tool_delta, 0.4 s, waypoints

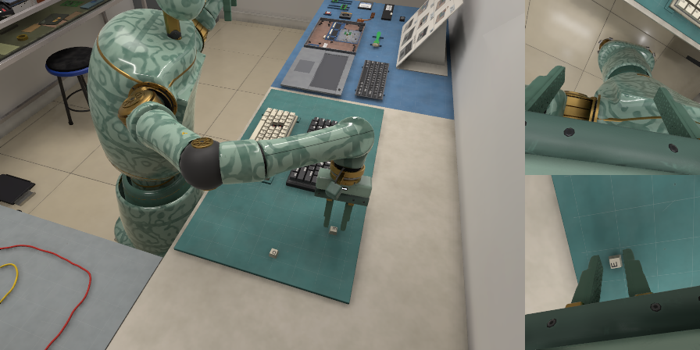R 164 642 495, -6 97 -24, -97 0 26, 26. L -96 404 1122, 0 100 0, -7 0 -100, 110. Base. Camera 697, 0 70 71, 100 0 0

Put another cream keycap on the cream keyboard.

R492500525499500502500 L500500500 B500500500
